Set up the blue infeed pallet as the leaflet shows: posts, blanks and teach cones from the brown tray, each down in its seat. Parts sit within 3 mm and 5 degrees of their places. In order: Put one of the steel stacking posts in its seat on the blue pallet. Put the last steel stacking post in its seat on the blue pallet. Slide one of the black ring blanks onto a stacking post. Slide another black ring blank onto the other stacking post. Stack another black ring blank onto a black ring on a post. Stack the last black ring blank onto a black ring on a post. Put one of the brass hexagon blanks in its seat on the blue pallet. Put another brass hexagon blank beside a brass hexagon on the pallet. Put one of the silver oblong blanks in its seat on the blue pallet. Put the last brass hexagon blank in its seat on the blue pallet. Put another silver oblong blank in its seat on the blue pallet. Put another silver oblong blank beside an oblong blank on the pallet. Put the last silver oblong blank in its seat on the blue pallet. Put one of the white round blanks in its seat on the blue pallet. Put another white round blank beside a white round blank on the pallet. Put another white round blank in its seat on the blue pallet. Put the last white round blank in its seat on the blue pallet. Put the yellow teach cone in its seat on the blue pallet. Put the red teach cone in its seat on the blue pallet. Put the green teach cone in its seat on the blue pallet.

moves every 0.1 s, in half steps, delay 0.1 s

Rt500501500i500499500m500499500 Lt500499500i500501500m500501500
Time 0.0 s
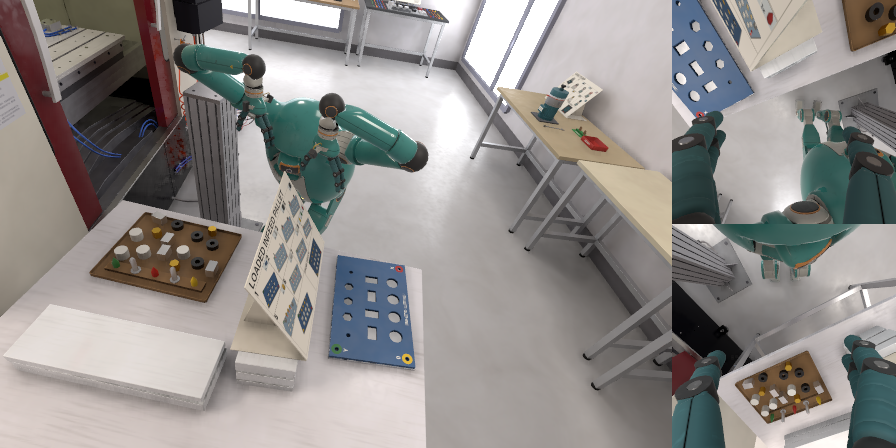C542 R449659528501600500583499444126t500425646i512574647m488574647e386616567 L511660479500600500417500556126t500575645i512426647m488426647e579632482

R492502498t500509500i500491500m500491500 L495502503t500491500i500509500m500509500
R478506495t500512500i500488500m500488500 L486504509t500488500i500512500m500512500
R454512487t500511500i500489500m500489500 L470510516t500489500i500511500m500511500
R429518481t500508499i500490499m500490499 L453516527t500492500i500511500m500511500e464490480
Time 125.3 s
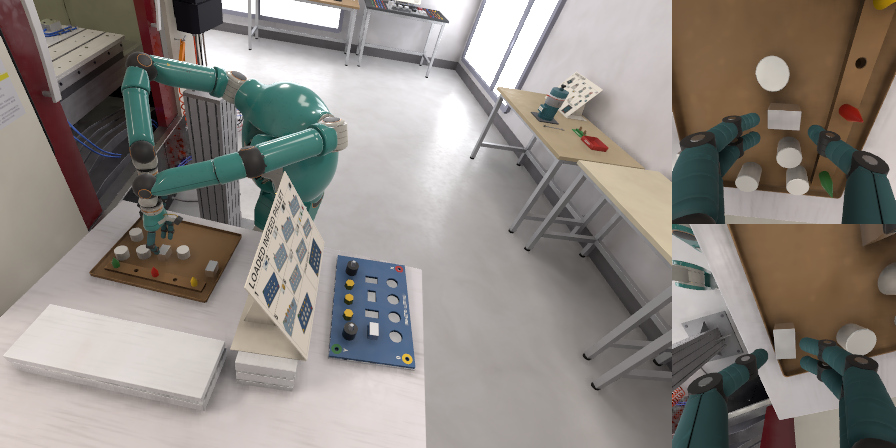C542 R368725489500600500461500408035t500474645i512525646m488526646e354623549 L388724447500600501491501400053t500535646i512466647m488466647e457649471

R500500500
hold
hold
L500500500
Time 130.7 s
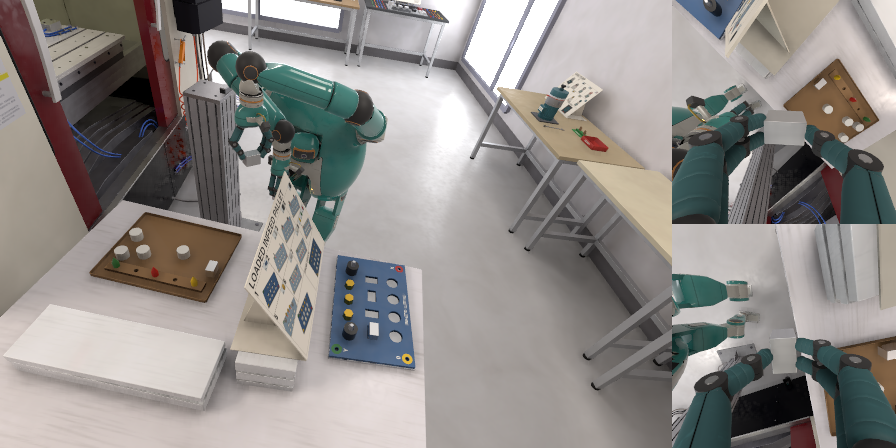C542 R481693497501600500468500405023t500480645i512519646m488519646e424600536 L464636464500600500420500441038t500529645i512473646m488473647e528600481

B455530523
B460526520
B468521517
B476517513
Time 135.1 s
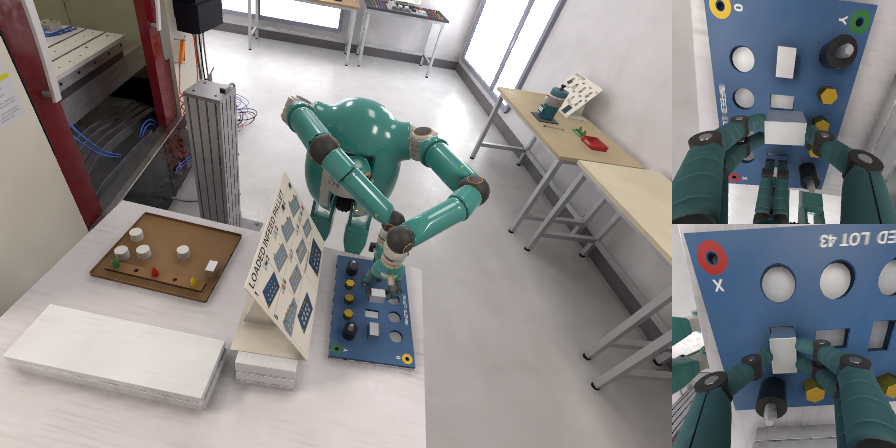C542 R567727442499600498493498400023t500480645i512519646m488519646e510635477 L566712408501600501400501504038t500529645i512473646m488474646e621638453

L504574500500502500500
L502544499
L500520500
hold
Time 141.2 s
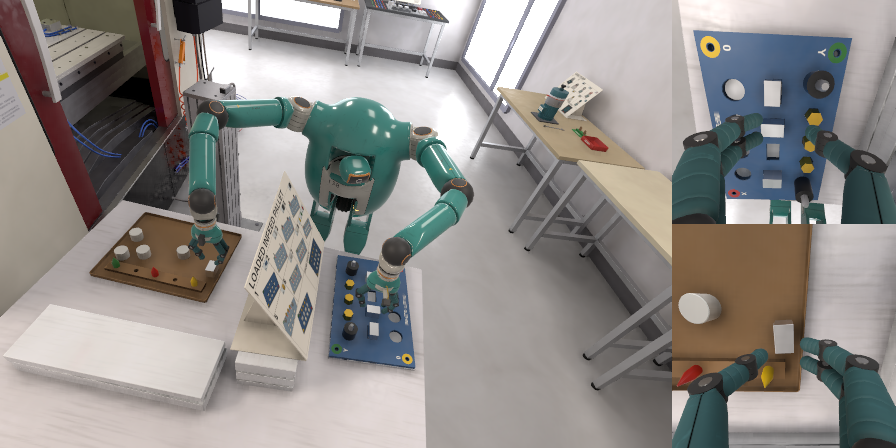C542 R429722436499600500599501490035t500474645i512526646m488525646e422633504 L560709396500600500400500508046t500532645i512469647m488469646e610641451

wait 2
R501510502499500498500
R501522502
R499538503
R501546502t500504500i500497500m500496500
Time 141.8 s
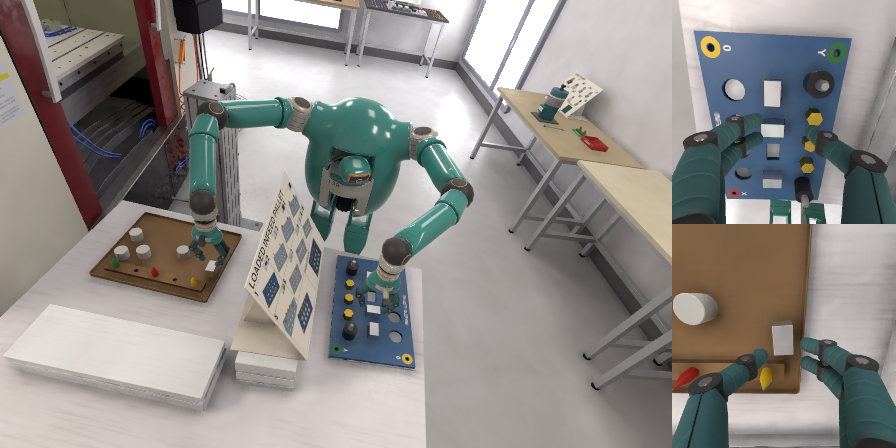C542 R429724436500600500599500490035t500474645i512526646m488525646e421634504 L560709396500600500400500508046t500532645i512469647m488469646e610641451

R501540502i500490500
R500528500t500504500m500495500
R500514500t500504500i500496500m500495500
Rt500499500i500501500
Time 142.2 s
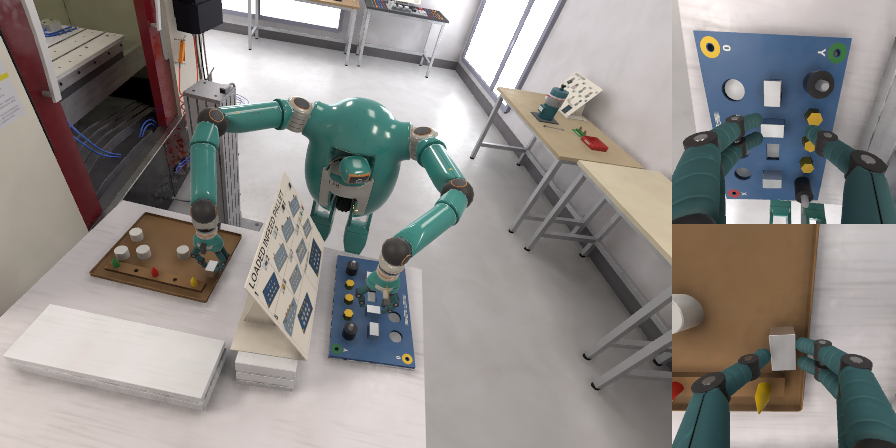C542 R429732436500600500599500490027t500477645i512520647m488522646e422639502 L560709396500600500400500508046t500532645i512469647m488469646e610641451

Rt500501500i500499500m500499500
Rt500507498i500493498m500496499
Rt500514495i500489497m500492497
Rt500518493i500486495m500488495
hold
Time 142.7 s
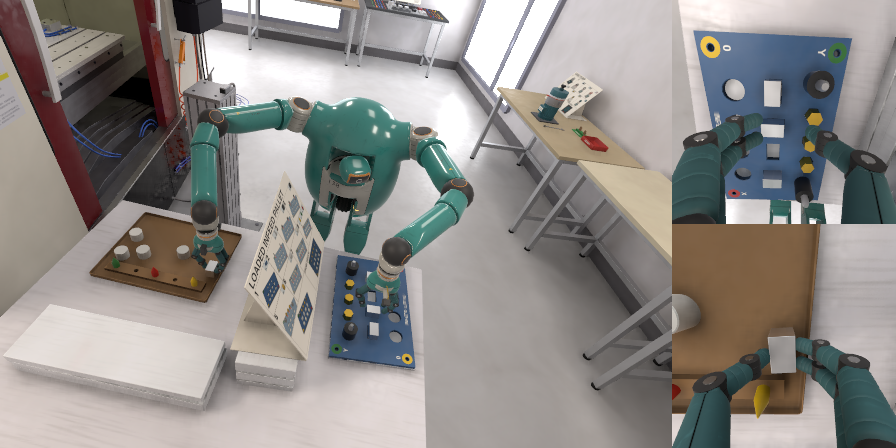C542 R429733436500600500599500490023t500478645i512519646m488519646e422639502 L560709396500600500400500508046t500532645i512469647m488469646e610641451

Ri500486495m500488496
R500498500 L499498503
R500486500 L494490513
R499468498e499478503 L489480528
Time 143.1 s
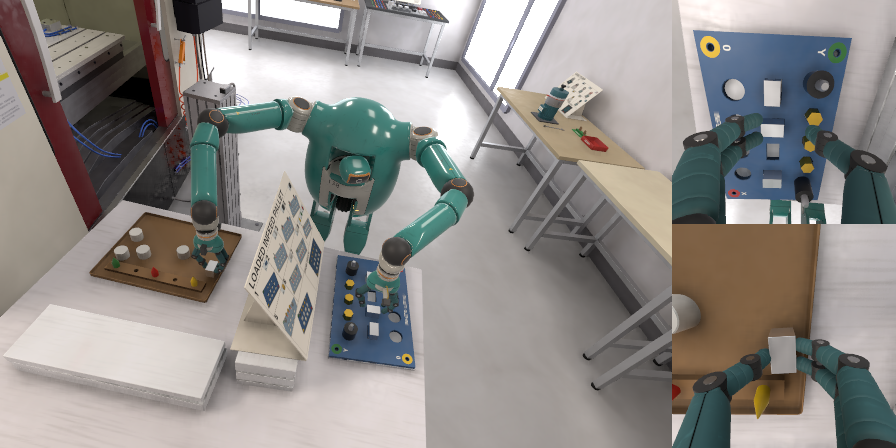C542 R429733436500600500599500490023t500479645i512518646m488519646e422639502 L560709396500600500400500508046t500532645i512469647m488469646e610641451

R500438500e496462509 L482464554500502500500
R504416502e495456518 L474452575
R514404508e493450523 L469440586500502500500
R531408516e496450524 L468440591
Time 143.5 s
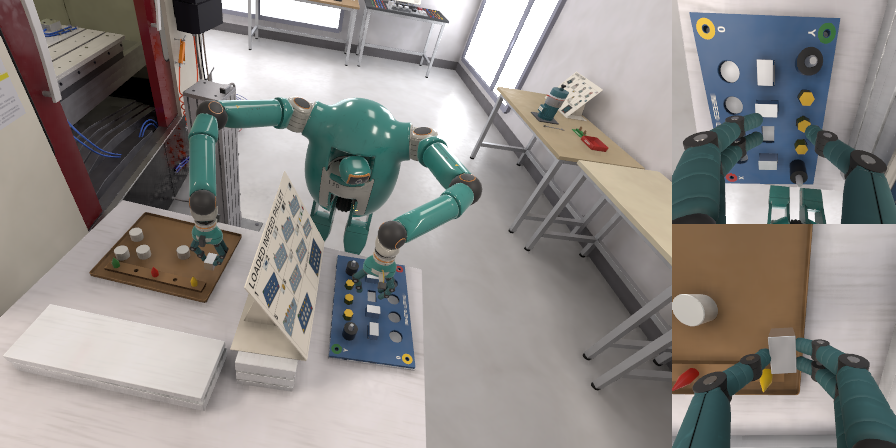C542 R430721436500600500599500490023t500479645i512518646m488519646e421632505 L556702407500600500400500509046t500532645i512469647m488469646e615635452

R554428530502500499500e496456524 L468446591503502501500
R575438536 L468438589
R583456542 L470444590503502501500
R586458543 L467442590502504499500e492456510
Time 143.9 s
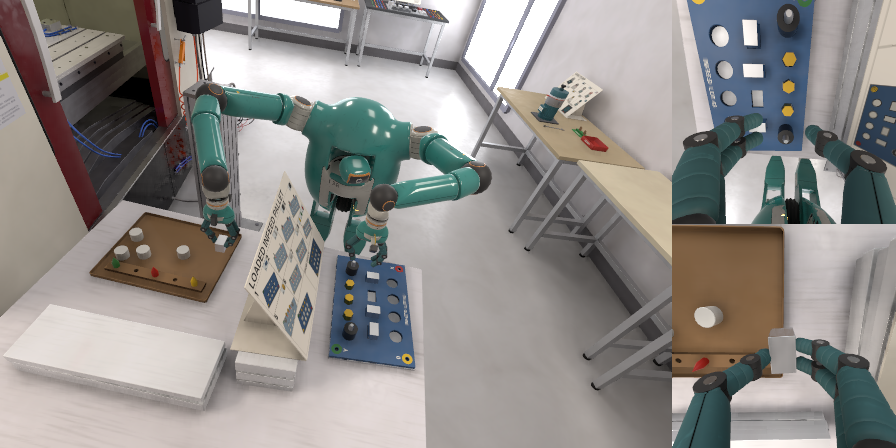C542 R440704441500600499599500490023t500479645i512518646m488519646e420622510 L549689426500600499400500510046t500532645i512469647m488469646e618626455

R583462542 L469442586
R580464540 L470446583
R560472528e514476496 L477458564
R540482518502500499500 L485474540500502500500
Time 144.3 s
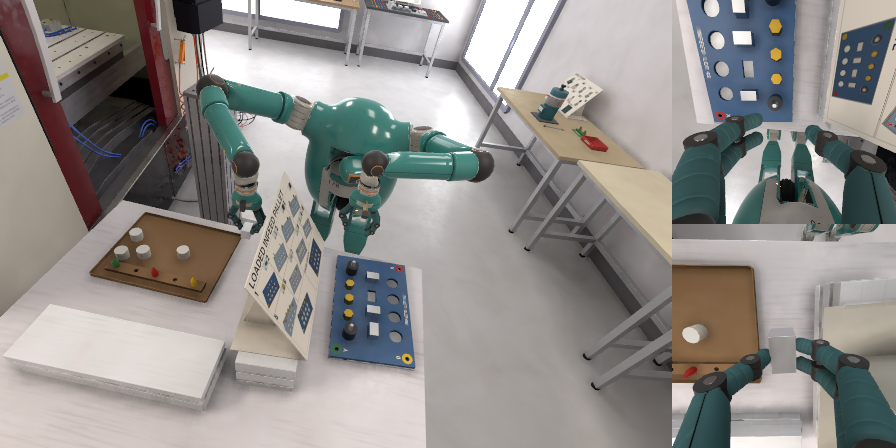C542 R459696450500600499599500490023t500479645i512518646m488519646e421617512 L542677445500600499401500511046t500532645i512469647m488469646e616617457

R518492510 L493488519
hold
L500500500503500501500
hold
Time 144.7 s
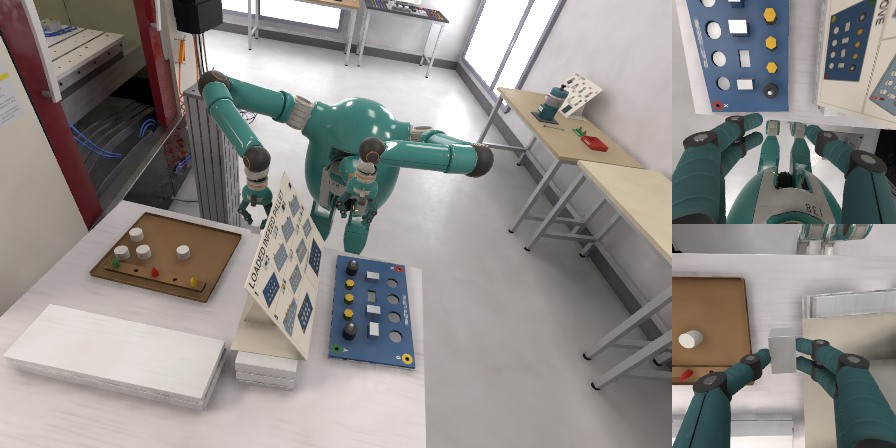C542 R464693453500600500599500490023t500479645i512518646m488519646e422614512 L540673451500600499401500512046t500532645i512469647m488469646e614615457

hold
B499500499
B493497490
B482492473
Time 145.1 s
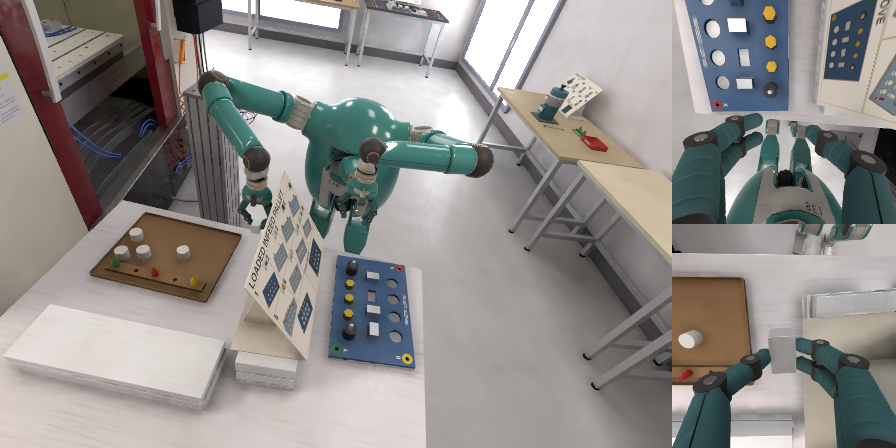C542 R464693453501600500599499490023t500479645i512518646m488519646e422614512 L540673451500600500401500512046t500532645i512469647m488469646e615615457

R499498506 B471487456
B462483443
B458482438
B459483440
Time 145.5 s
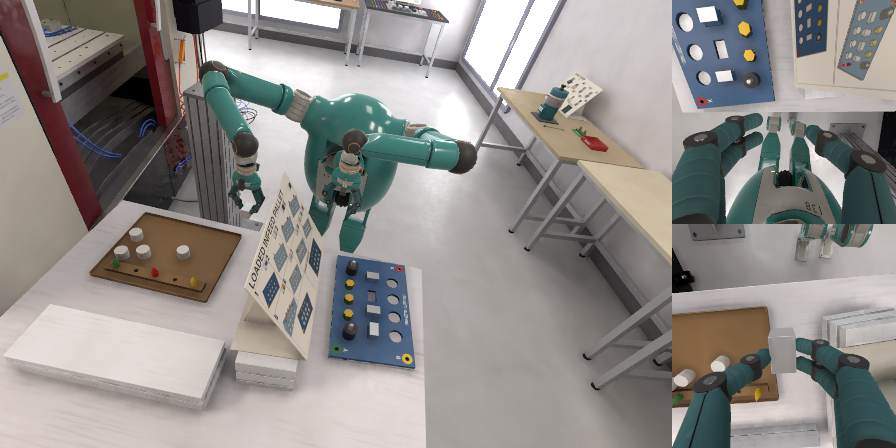C542 R450693474501600500598500478023t500479645i512518646m488519646e416614539 L526674464500600500403500524046t500532645i512469647m488469646e600615462

B466486449
B476490463
B488495481
B500497491
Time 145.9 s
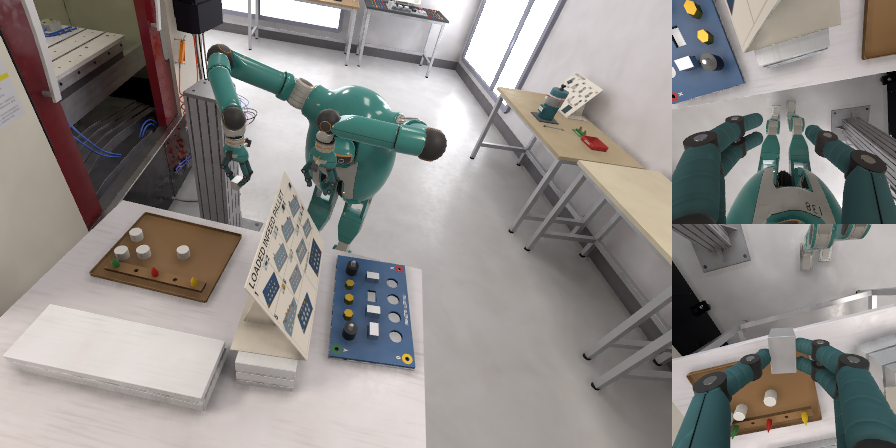C542 R436693509501600499593499462023t500479645i512518646m488519646e412614577 L509673486500600500408500539046t500532645i512469647m488469646e582615471

B510495487
B518491474
B524485460
B530480449
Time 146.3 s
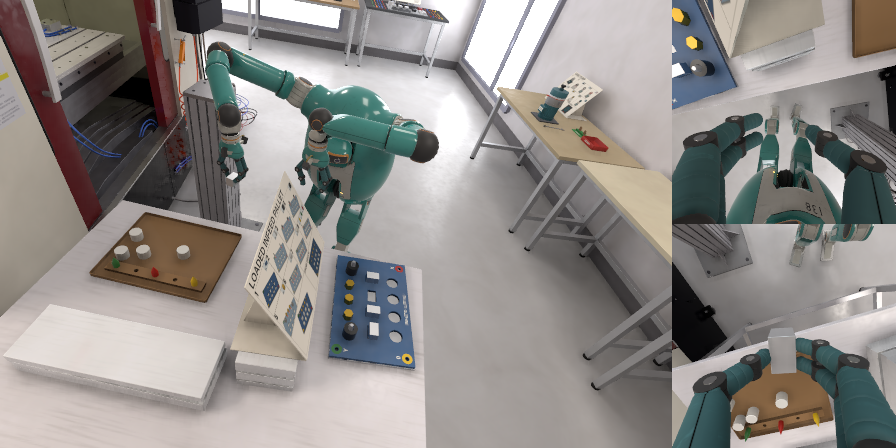C542 R430693510500600500591500459023t500479645i512518646m488519646e409614580 L502673484499600500410499543046t500532645i512469647m488469646e574615467

B535476440
B540473432
B543471427
B544470425
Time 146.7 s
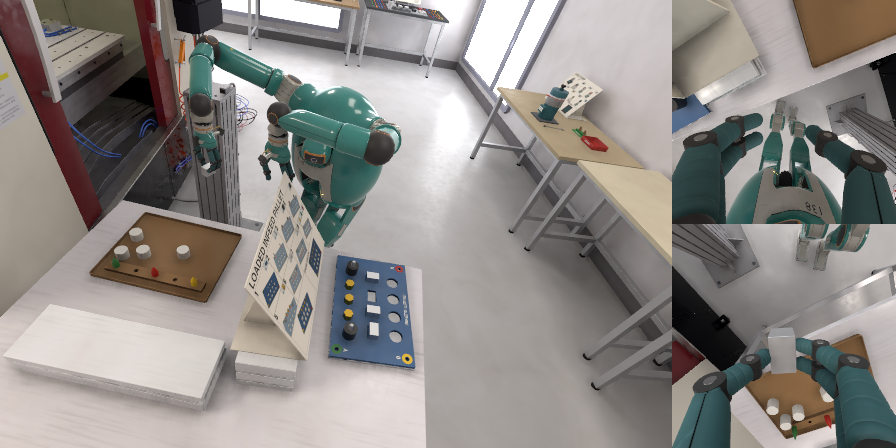C542 R403693522500600500582500443023t500479645i512518646m488519646e395614595 L470673484500600500419499558046t500532645i512469647m488469646e538615454

B545469423
B544469424
B541471428
B538475435
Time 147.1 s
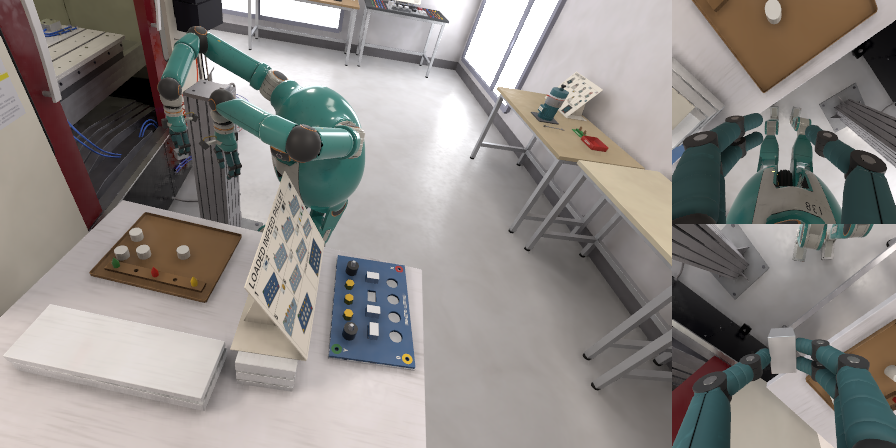C542 R372693545500600499567499426023t500479645i512518646m488519646e381614617 L428673493500600500434500575046t500532645i512469647m488469646e488615448

B534478443
L504498500 B528482452
B521486464
B514491477
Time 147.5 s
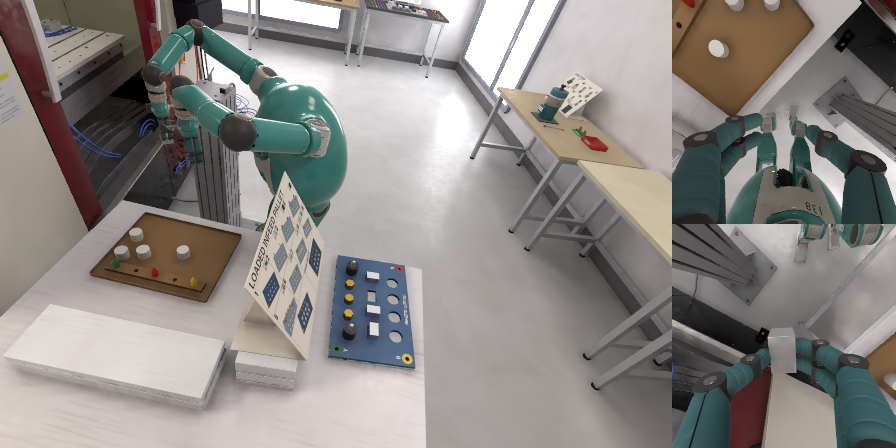C542 R352693567500600499553499415023t500479645i512518646m488519646e374614637 L398674506500600500448500586046t500532645i512469647m488469646e449615452

B507496489
hold
hold
hold
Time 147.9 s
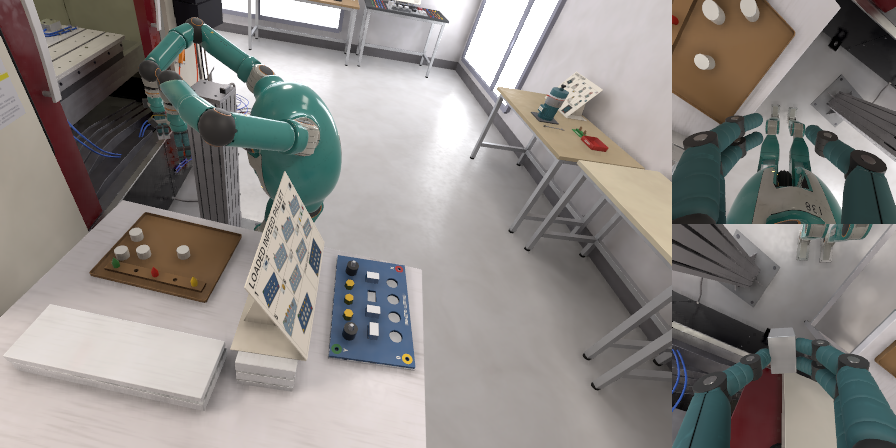C542 R348693573500600499550499413023t500479645i512518646m488519646e372614642 L391674510500600500452500588046t500532645i512469647m488469646e440615453

hold
hold
hold
hold
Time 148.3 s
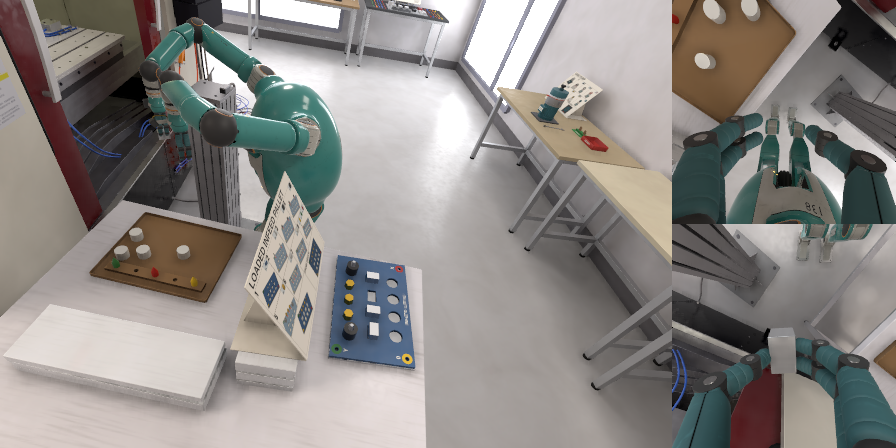C542 R348693573500600499550499413023t500479645i512518646m488519646e372614641 L391674510500600500452500588046t500532645i512469647m488469646e440615453

L493510488
L480522475
L464538454500502500500
L450550437
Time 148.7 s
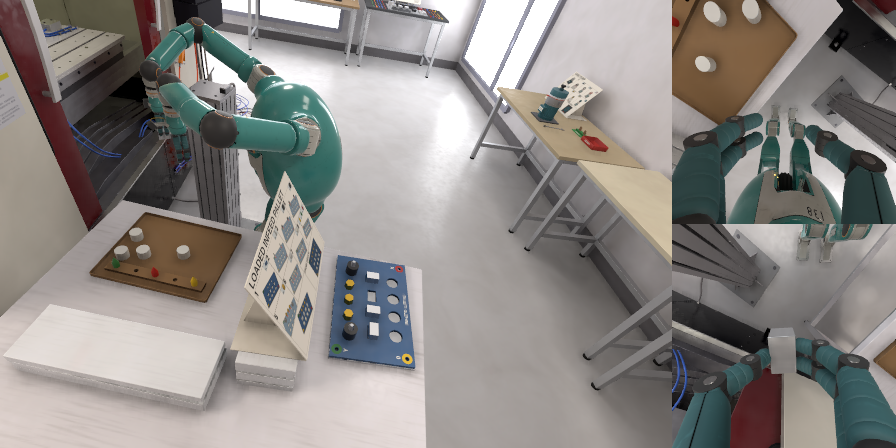C542 R349693573500600499550499413023t500479645i512518646m488519646e372614641 L390676507500600500452500588046t500532645i512469647m488469646e440617452

L444558427500502500500
L443560425
L443560425498502501500
L443560425499502503500
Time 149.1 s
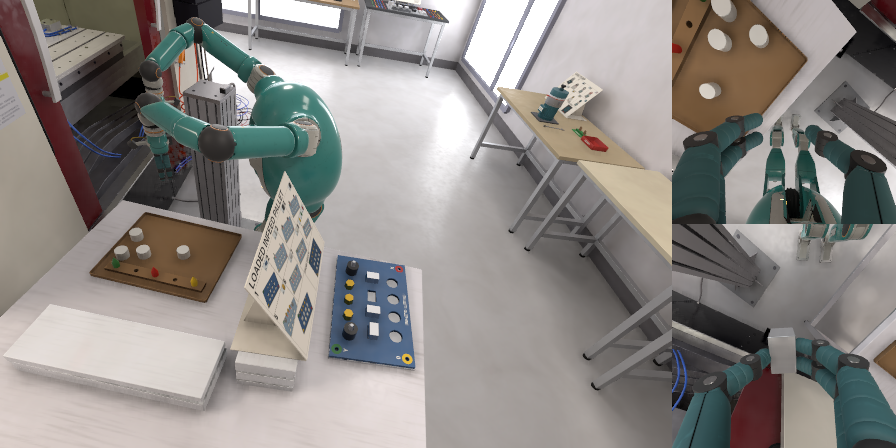C542 R348693573500600499550499413023t500479645i512518646m488519646e372614641 L378688492501600501454500589046t500532645i512469647m488469646e439626450

L443560425499502503500
L443562425
L444566431498502501500
L452576438
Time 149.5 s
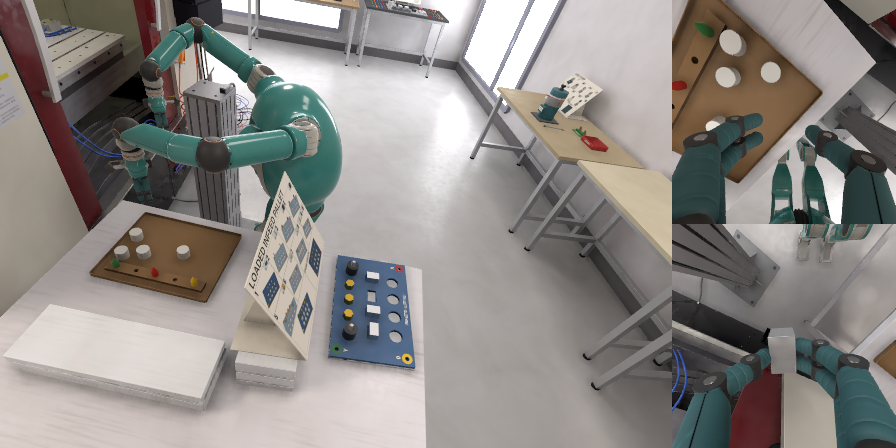C542 R348693573500600499550499413023t500479645i512518646m488519646e372614641 L366701476500600500455500589046t500532645i512469647m488469646e435635451

L465586456499502503500
L480592475499502503500
L492578491
L496552498
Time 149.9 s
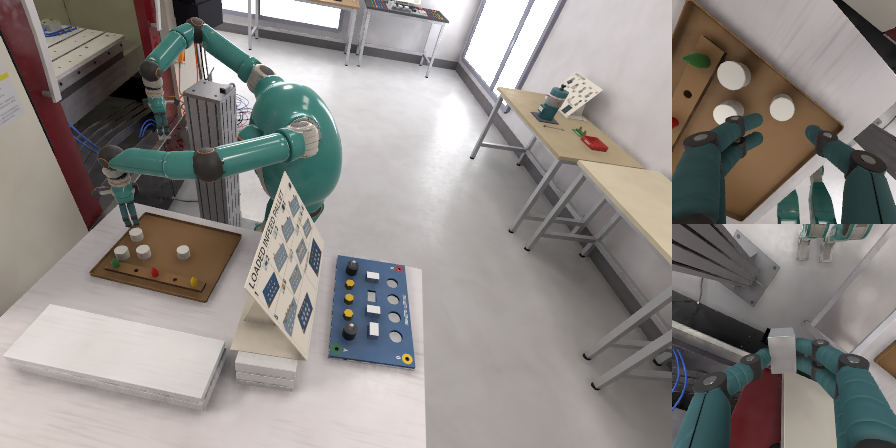C542 R348693573500600500550499413023t500479645i512518646m488519646e372614641 L358719466501600500456500590046t500532645i512469647m488469646e430647455

L500522500
L501508502
L500500500
hold
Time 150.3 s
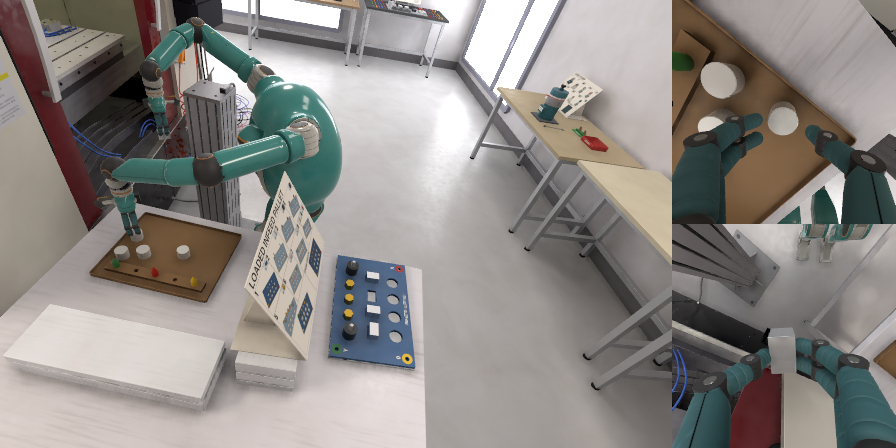C542 R348693573500600499550499413023t500479645i512518646m488519646e372614641 L358726465500600500456500590046t500532645i512469647m488469646e430651456

hold
L501512502
L500526500t500496500i500504500m500504500
L502534499t500492500i500507500m500507500
L502530499t500495499i500504499m500503499
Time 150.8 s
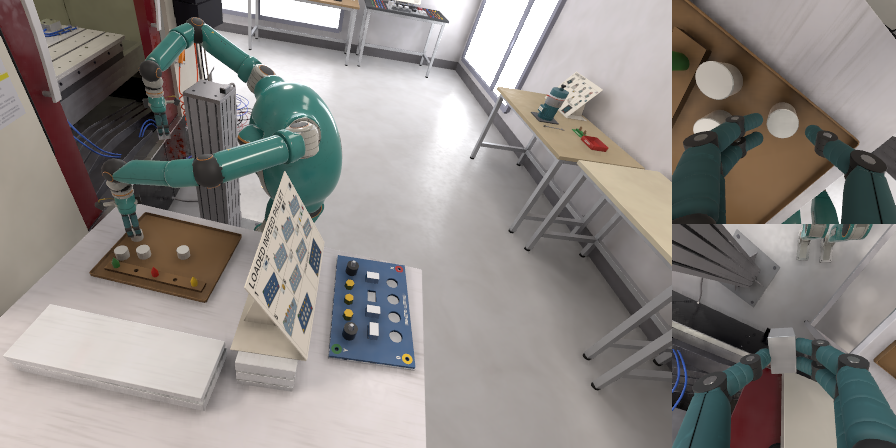C542 R348693573500600499550499413023t500479645i512518646m488519646e372614641 L358728465500600500456500590045t500532645i512470647m488470646e430652456

L500518500t500498500i500502500m500502500
L500506500m500504500
Lt500501501i500499501m500503501
Lm500500501
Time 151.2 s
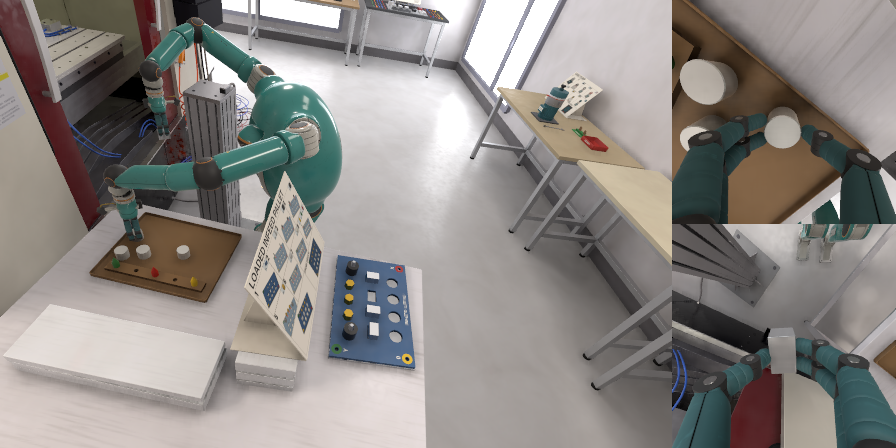C542 R348693573500600499550499413023t500479645i512518646m488519646e372614641 L358732465500600500456500590036t500527645i512473646m488475646e429654457

Lt500494498i500504499m500502499
Lt500489497i500508498m500506498
Lt500491497
Lt500491498i500508498m500507498
L500498500t500489497i500510498m500509498e497492502
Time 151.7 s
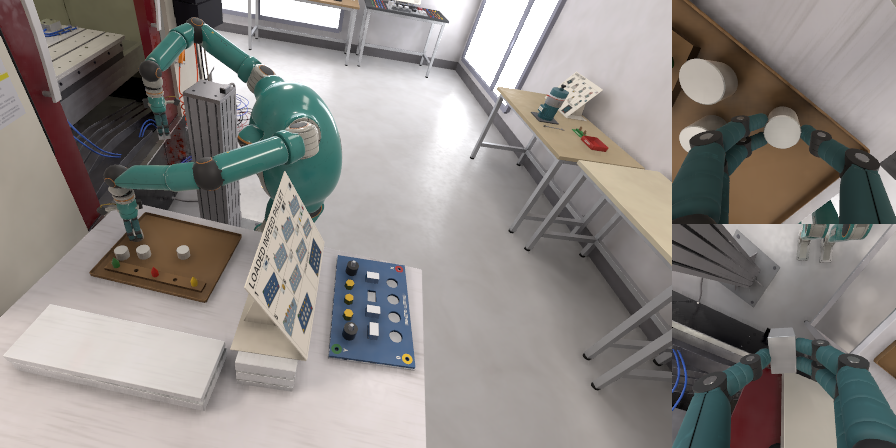C542 R348693573500600499550499413023t500479645i512518646m488519646e372614641 L358733465500600500456500590033t500525645i512475646m488475646e429655457

R504500495 L500484500
R509500492 L498464501m500509498
R517500482500498500500 L500436500
R525498472500496500500 L502410499
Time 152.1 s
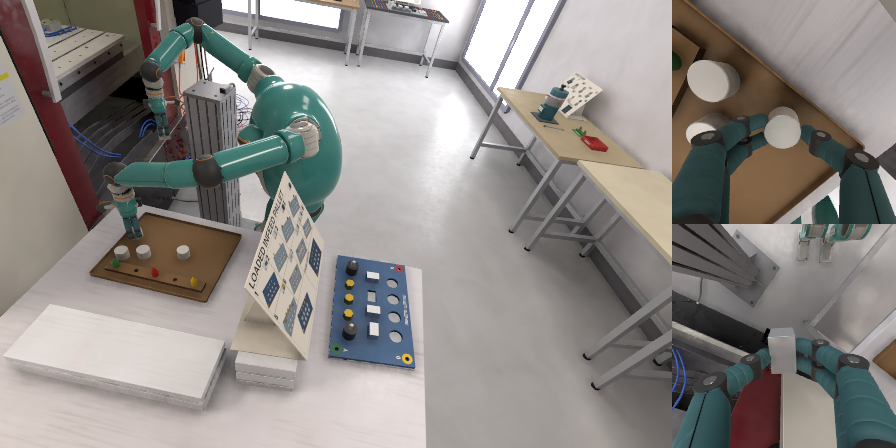C542 R349693572500600500550499413023t500479645i512518646m488519646e372614641 L358729465500600500456500590032t500525645i512475647m488476646e429652456

R534498464500496500500 L507396507
R540500458500496500500 L518392517
R542500454500494500500 L530396528t500488496i500510497
R544500453500494500500e495488458 L537402536t500487496i500511497m500510497
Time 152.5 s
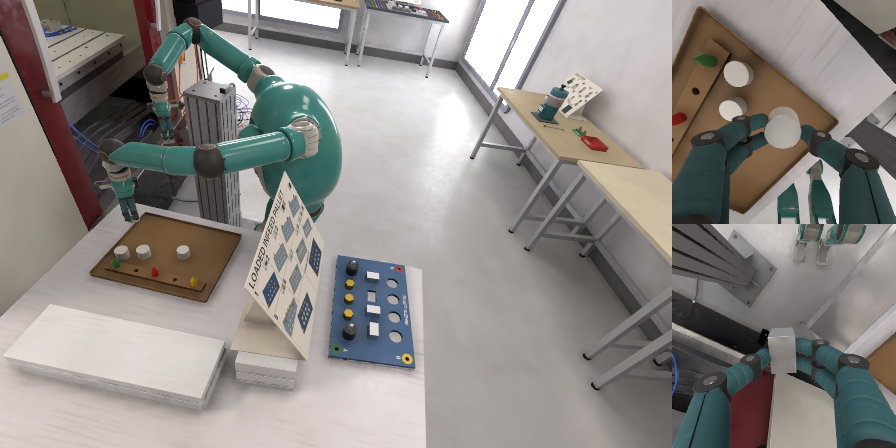C542 R356693564500600499552499415023t500479645i512518646m488519646e371613635 L360708467499600500456500590032t500525645i512475647m488476646e433640453

R544500453500494500500e496488453 L543408542t500485496i500512497m500511497
R542500454500496500500e496490453 L546410542501500497500t500484495i500513496m500513496
R542498454500496500500 L547408544
R543500456500494500500 L547410544
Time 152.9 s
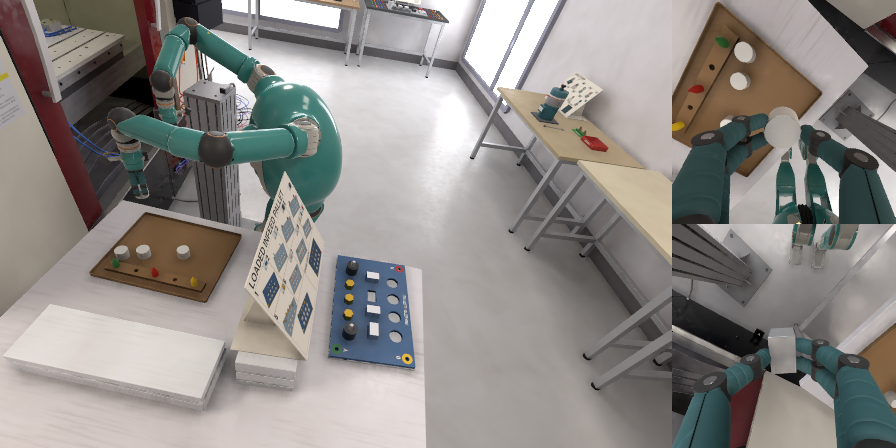C542 R365693554500600500556500417023t500479645i512518646m488519646e370611625 L369687476499600500456500590032t500524645i512475646m488476646e439628449

R542498454500494500500 L545406545e524444504
R542500454500496500500 L548408546
R536500460500496500500 L547412544
R527502468500496500500 L542420540
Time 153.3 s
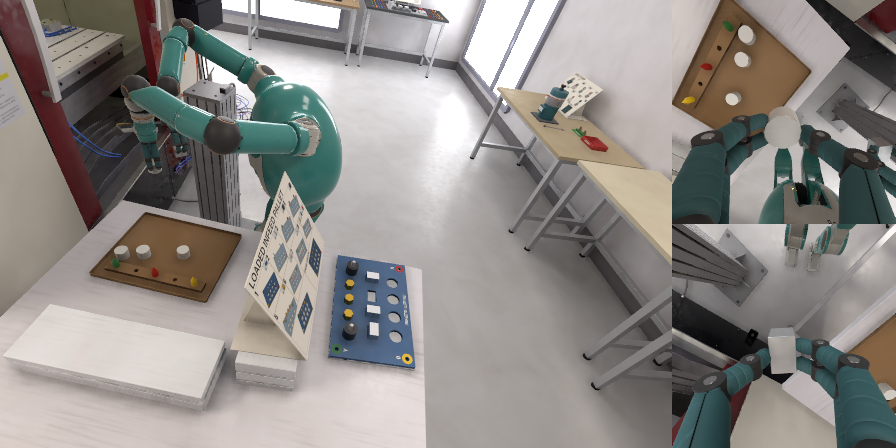C542 R375693544500600500559500419023t500479645i512518646m488519646e370610615 L379667485499600500456500590031t500524645i512475646m488476646e444616450

R518500479 L531438530
R511498488 L520458520
L509480511
L502494503
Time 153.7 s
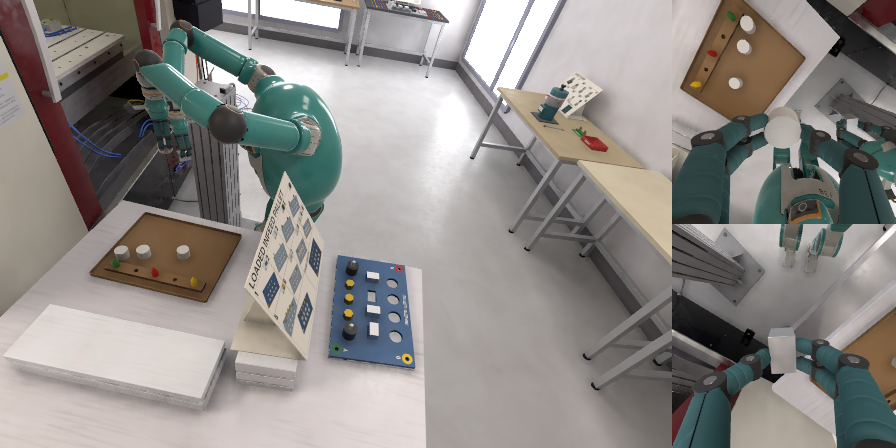C542 R379693539500600500560500420023t500479645i512518646m488519646e370610609 L386653492500600500456500590031t500524645i512475646m488476646e446610451

hold
hold
B498501501
B492504503
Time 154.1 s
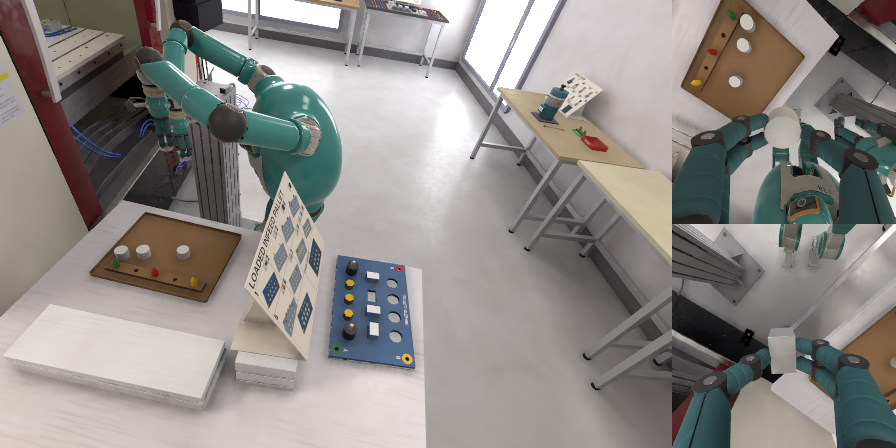C542 R379693539500600500560500420023t500479645i512518646m488519646e370610609 L386653492500600500456500590031t500524645i512475646m488476646e446610451

B483509506
B473514509
R508496497t500516494i500485494 B465518512
B457521515
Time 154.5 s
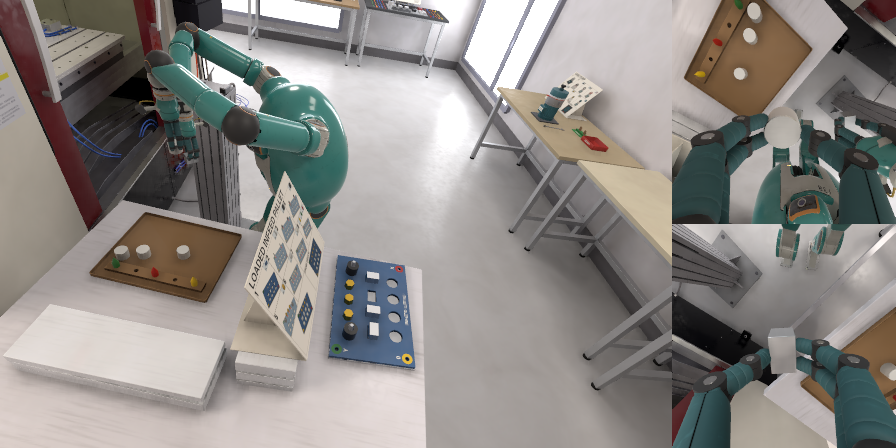C542 R389694536500600500562500421023t500479645i512518646m488519646e376610607 L397654490501600500454500589031t500524645i512475646m488476646e455610450

B452524517
B446527519
B442528520
B439530521
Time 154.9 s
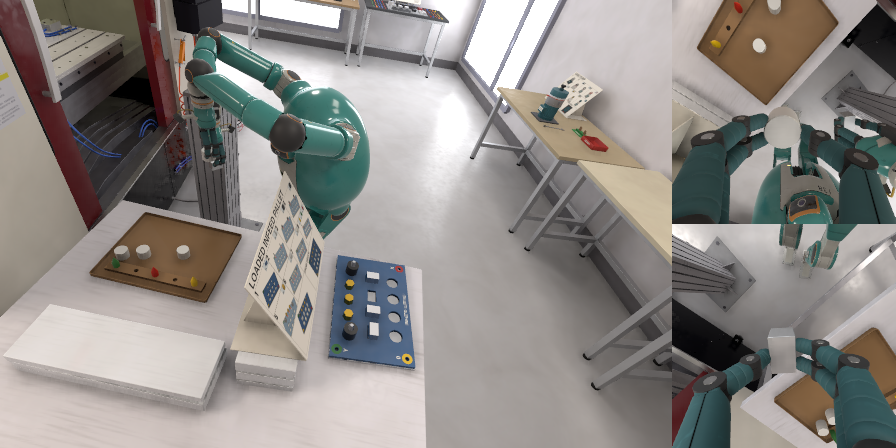C542 R415694531500600500566500425022t500479645i512518646m488518646e397610601 L425654486500600500450500586031t500524645i512475646m488476646e484610449

B439530522
B439530522
B441529521
B443528519
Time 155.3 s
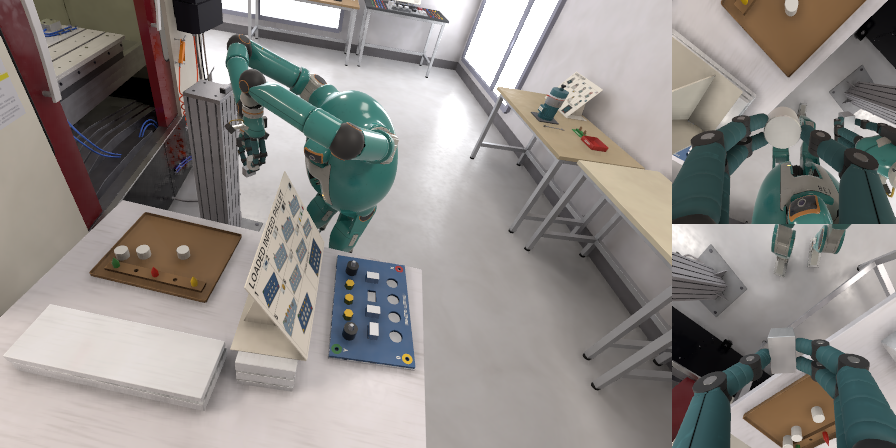C542 R451693526500600500571500430022t500479645i512518646m488518646e431610595 L465653482500600500443500582031t500524645i512475646m488476646e530610450

B448526518
B454523516
B461519514
B468516512
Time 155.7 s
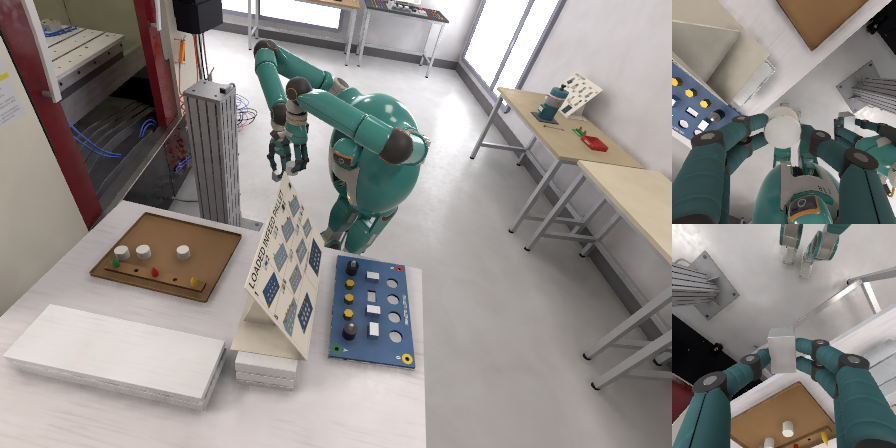C542 R474693525500600500574500433022t500479645i512518646m488518646e449610592 L490653481500600500440500580031t500524645i512475646m488476646e553610452

B477512509
B485508505
B494504503
B501504508
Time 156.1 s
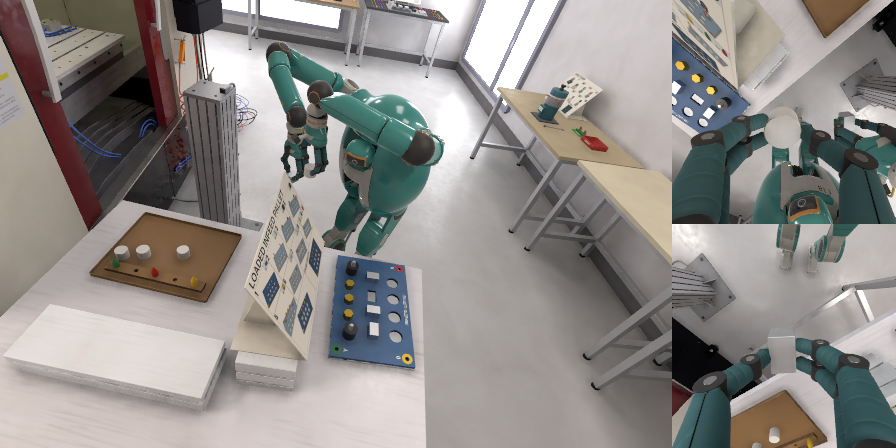C542 R486693525500600500576500435022t500479645i512518646m488518646e460610591 L502653481500600500438500578031t500524645i512475646m488476646e569610453

B504508520
B506514536
B508520549
B509525560
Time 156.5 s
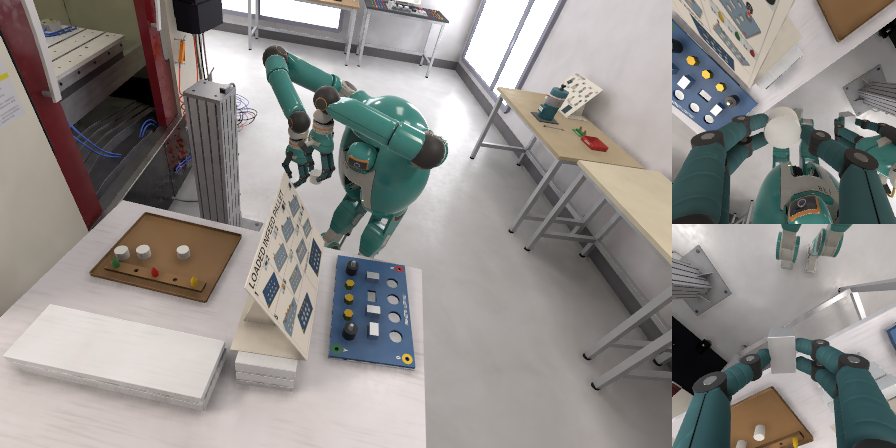C542 R491693510500600500582500443022t500479645i512518646m488518646e460610574 L512653469500600500430500572031t500524645i512475646m488476646e582610447

B510528567
B510530572
B510530572
B510528569
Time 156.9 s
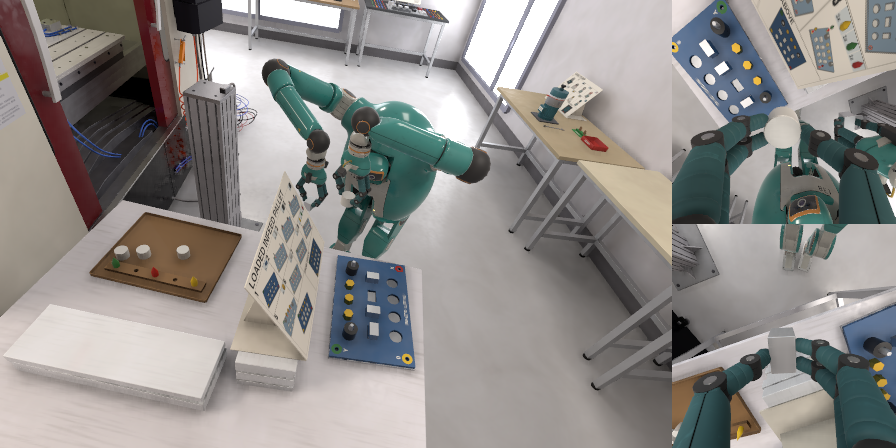C542 R511693482500600500592500461022t500479645i512518646m488518646e467610538 L540653445500600500417500556031t500524645i512475646m488476646e612610440

B509525562
B508522554
B507517542
B505511529
